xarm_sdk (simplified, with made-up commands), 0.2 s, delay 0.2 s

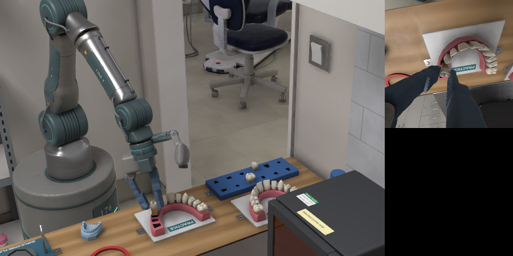R 496 -226 65, 30 -19 -93, 86 46 19, 20. Camera 1175 -1347 958, -40 80 -46, 90 43 -4
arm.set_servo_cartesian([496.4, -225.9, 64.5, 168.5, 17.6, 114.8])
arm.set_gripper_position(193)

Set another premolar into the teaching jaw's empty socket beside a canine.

arm.set_servo_cartesian([496.8, -225.6, 47.0, 168.3, 17.4, 114.7])
arm.set_gripper_position(1)
